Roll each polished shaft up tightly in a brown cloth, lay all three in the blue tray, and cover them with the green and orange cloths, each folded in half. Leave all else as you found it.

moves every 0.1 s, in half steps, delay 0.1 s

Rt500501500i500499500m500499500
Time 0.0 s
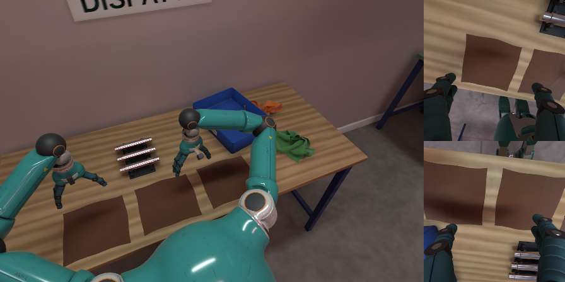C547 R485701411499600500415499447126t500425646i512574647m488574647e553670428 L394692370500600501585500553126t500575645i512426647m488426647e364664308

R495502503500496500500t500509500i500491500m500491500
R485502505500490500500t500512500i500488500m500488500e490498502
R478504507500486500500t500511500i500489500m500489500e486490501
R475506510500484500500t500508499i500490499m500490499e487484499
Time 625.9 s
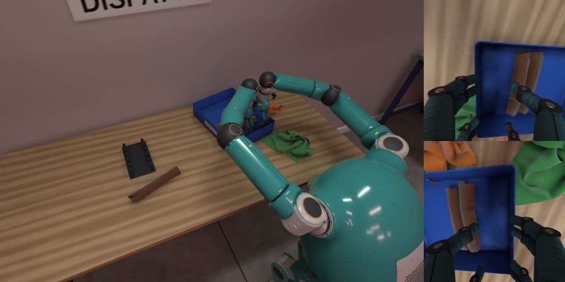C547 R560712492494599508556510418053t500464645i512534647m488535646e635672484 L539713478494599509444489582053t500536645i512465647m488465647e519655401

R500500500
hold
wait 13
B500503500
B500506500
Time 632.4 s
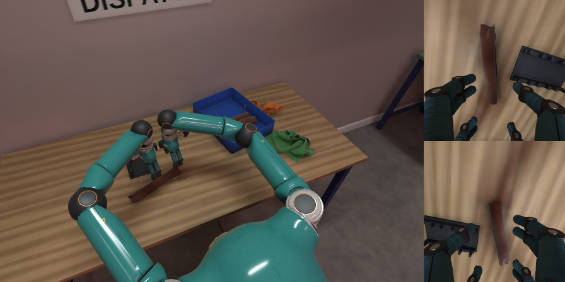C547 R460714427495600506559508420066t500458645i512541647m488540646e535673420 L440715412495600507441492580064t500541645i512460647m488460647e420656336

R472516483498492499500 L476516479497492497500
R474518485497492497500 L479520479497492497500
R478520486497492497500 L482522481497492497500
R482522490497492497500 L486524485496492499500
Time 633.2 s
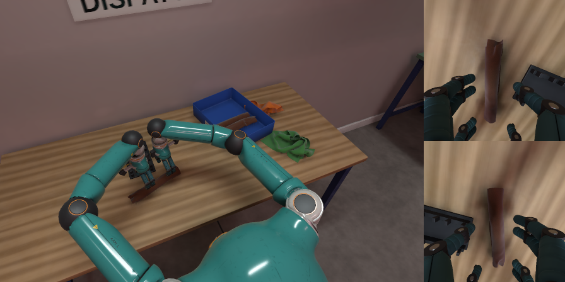C547 R453723423499600502567503425066t500458645i512541647m488540646e527677415 L435724406498600502433497574065t500542645i512459647m488460647e416661333

R501530498497500497500 L501530498
R503526497 L501526498498500499500
R503522497498500499500 L501522498
R501518498 L500518500498500499500
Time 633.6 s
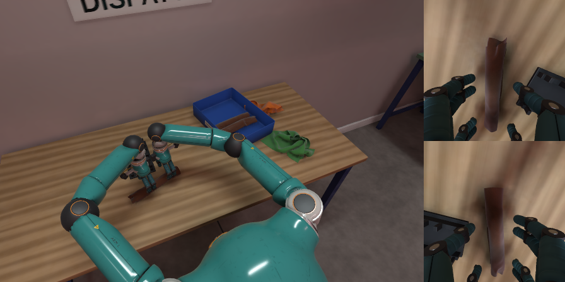C547 R453728423500600501567501425066t500458645i512541647m488540646e527680415 L435730406499600501433499575065t500542645i512459647m488460647e415663333

R500510500 L500510500
hold
R500500500
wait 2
R498502499 L500504500
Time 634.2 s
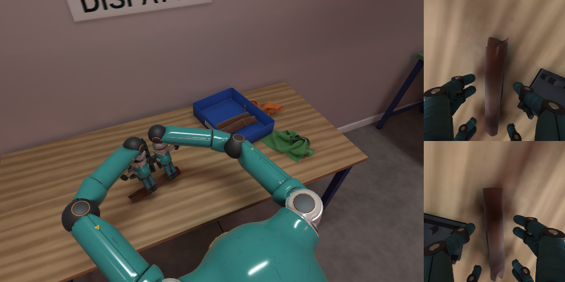C547 R453730423500600500567500425066t500458645i512541647m488540646e527681415 L435731406500600500433500575065t500542645i512459647m488460647e415664334

R498506499 L498506499
R498512499 L498512499
R498516499 L498516499
R498518499 L500520497
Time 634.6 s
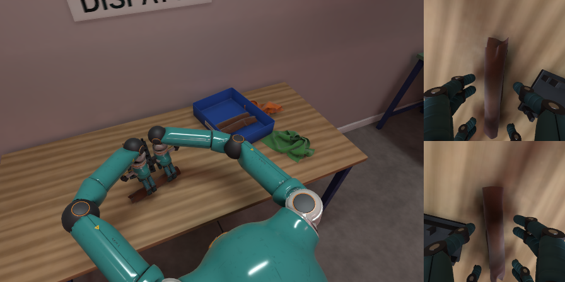C547 R453733422500600500567500425066t500458645i512541647m488540646e527683415 L434734406500600500433500575065t500542645i512459647m488460647e415665334

R498520499 L500520497
R500522497 L498520499
R500522500499498502500 L500520500
R500518500 L500520500
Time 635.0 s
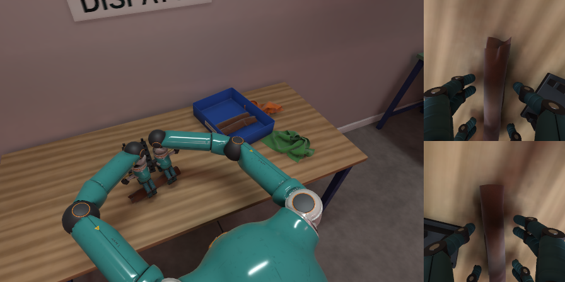C547 R453737422500600500567500426066t500458645i512541647m488540646e527685415 L434738405500600500433500575065t500542645i512459647m488460647e414668334

R500516500500500500500 L500518500
R500512500 L500514500
R500508500e500496500 L500508500
R500504500
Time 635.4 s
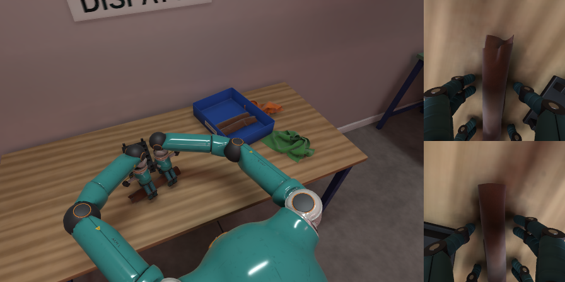C547 R453740422500600500567500426066t500458645i512541647m488540646e527686415 L434741405500600500433500575065t500542645i512459647m488460647e414669334

hold
hold
Rt500509500i500492500m500492500 Lt500491500i500508500m500508500
Rt500512500i500488500m500488500 Lt500488500i500512500m500512500
Rt500512500i500488500m500488500 L500500500t500488500i500512500m500512500
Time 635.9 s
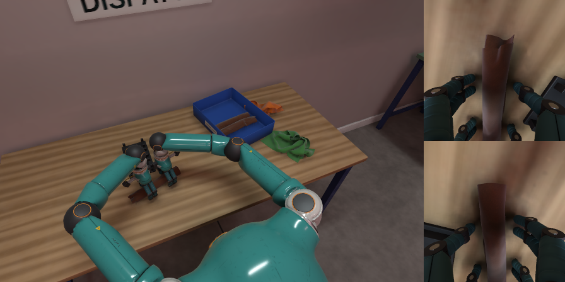C547 R453740422500600500567500426064t500459645i512540647m488539646e527686415 L434741405500600500433500575063t500540645i512460647m488460647e414669334

Rt500512500i500488500m500488500 Lt500488500i500512500m500512500
Rt500512500i500488500m500488500 Lt500488500i500512500m500513500
Rt500512500i500488500m500488500 Lt500488500i500512500m500513500
Rt500511500i500488500m500488500 Li500509500
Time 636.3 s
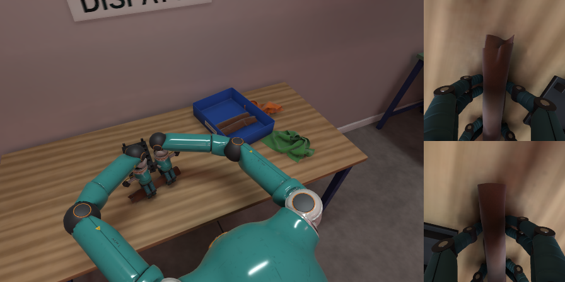C547 R453740422500600500567500426030t500476645i512523647m488523647e527686415 L434741405500600500433500575029t500523646i512477647m488477647e414669334

Rt500513496i500490497m500490497 L500502500500498500500t500487496i500511497m500511497
Rt500526488i500480492m500480492 Lt500474488i500521492m500521492
Rt500536481i500472487m500471487 Lt500465481i500528487m500528487
Li500528488
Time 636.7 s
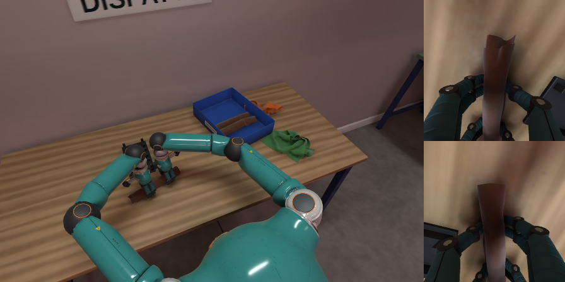C547 R453740422500600500567500426027t500478646i512521647m488522647e527686415 L434741405500600500433500574026t500522646i512479647m488479648e414669334

Rm500471488 Lt500467483m500528488
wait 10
Rt500533483
hold
hold
hold
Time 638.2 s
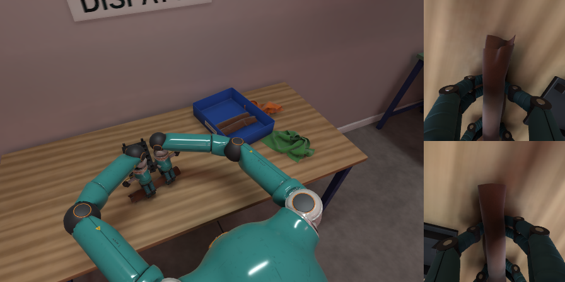C547 R453740422500600500567500426026t500479646i512520647m488522647e527686415 L434741405500600500433500574024t500520645i512479647m488479647e414669334

hold
hold
hold
hold
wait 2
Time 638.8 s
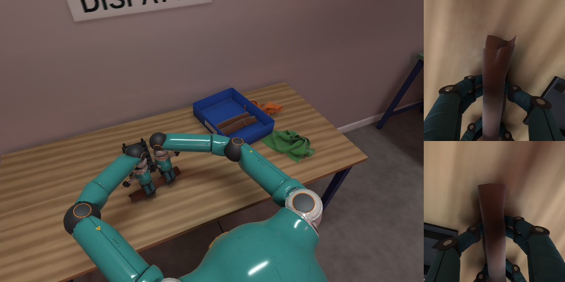C547 R453740422500600500567500426026t500479646i512520647m488522647e527686415 L435741405500600500433500574023t500520645i512479647m488479647e414669334

hold
hold
hold
R500496500 L499496502
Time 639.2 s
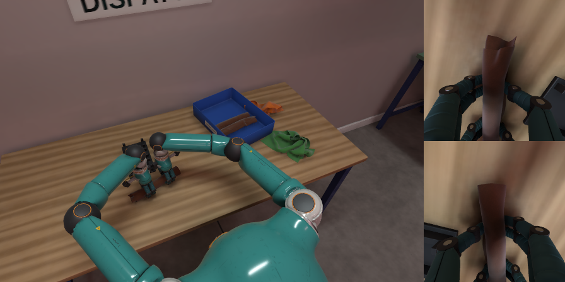C547 R453740422500600500567500426026t500479646i512520647m488522647e527686415 L435741405500600500433500574023t500519645i512479647m488479647e414669334

R500492500 L500492500
R500484500 L500484500
R501476498 L501476498
R503472497 L503472497
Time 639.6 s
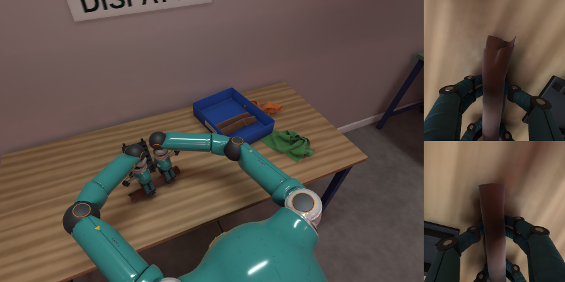C547 R452738422500600500567500426025t500479645i512520647m488522647e527685415 L434740405500600500433500574023t500519645i512479647m488479647e414669334

R503470497 L503470497
R501472498 L501472498
R501476498 L501476498
R501482498 L501480498
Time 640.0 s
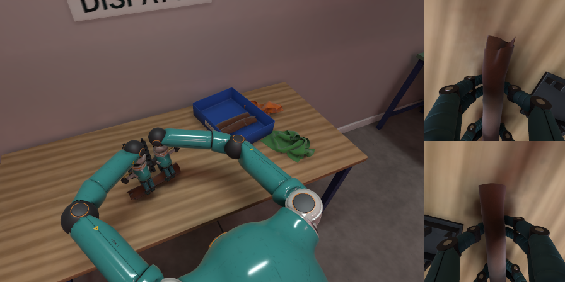C547 R453732422500600500567500426025t500479645i512520647m488522647e527682415 L435734405500600500433500574023t500519645i512479647m488479647e414665333

R501486498 L501486498
L500492500
hold
hold
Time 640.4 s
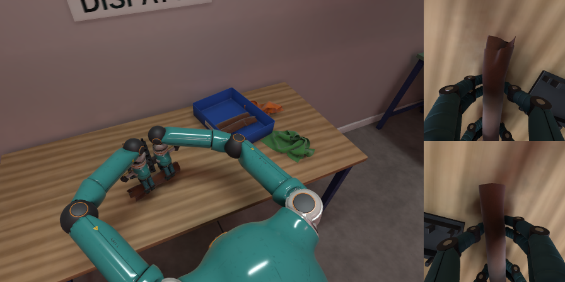C547 R453731422500600500567500426025t500479645i512520647m488522647e527681415 L435732405500600500433500574023t500519645i512479647m488479647e414665333

hold
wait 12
R501492498 L501492498
R501486498 L501486498500500500500
R501478498500502500500 L500478500
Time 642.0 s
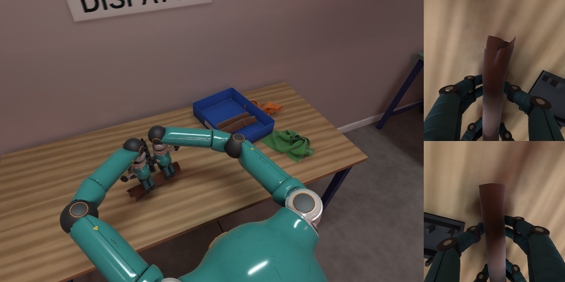C547 R453730422500600500567500426025t500479645i512520647m488522647e527681415 L435731405500600500433500574023t500519645i512479647m488479647e415664333

R503474500 L502474501500502500500
R504470501500502500500 L503468503
R506468500500504500500i500473489 L503466503500502500500
R507466501 L505466504500504500500e507482501
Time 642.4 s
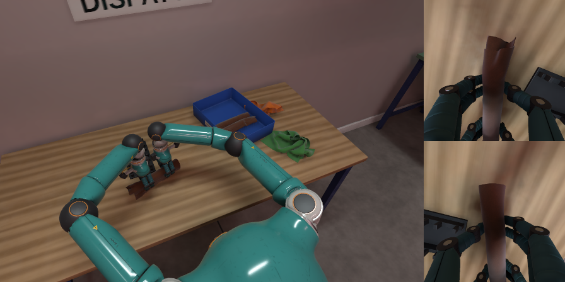C547 R454725422500600500566500425025t500479645i512520647m488522647e527679415 L435726405500600500434500575022t500519645i512479647m488479647e415663333

R506466502500504500500 L506466505500504500500e509482502
R508466507500504500500 L506464508500504500500e512482508
R511468509498506499500 L509466511500504500500e513484509
R514468515500506500500 L512468516500504500500
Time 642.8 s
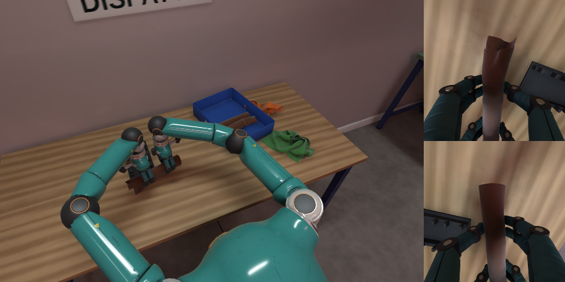C547 R455718423500600499563500423025t500479645i512520647m488522647e528675416 L436719407500600500437500577022t500519645i512479647m488479647e418659334

R517466520500506500500 L516468522500504500500
R520470523500506500500 L517468526500506500500
R520472526500506500500 L519472527500506500500
R522474527501506498500 L519476530500504500500
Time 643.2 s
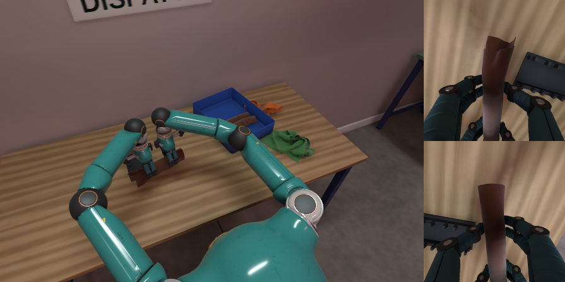C547 R459712428500600500560500420025t500479645i512520647m488522647e531672417 L440713413500600500440500580022t500519645i512479647m488479647e423657339

R522478530 L520478531500504500500
R522480530500504500500 L520480531502504501500
R523482528500506500500e520486507 L520482531502504501500
R520486526e514488505 L517486529500504500500
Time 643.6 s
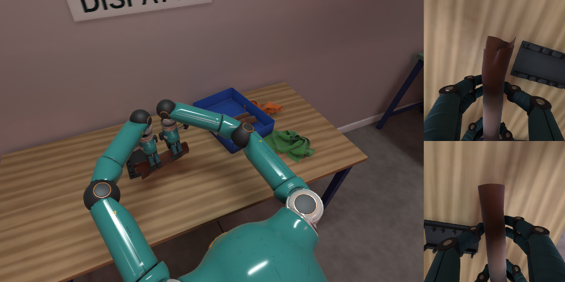C547 R464708434500600500558500418025t500479645i512520647m488522647e534670419 L444709420500600500442500582022t500519645i512479647m488479647e431656346

R516490522500504500500e510492504 L514488523
R512494516 L510492516500502500500
R509494511 L508494512
R505494507
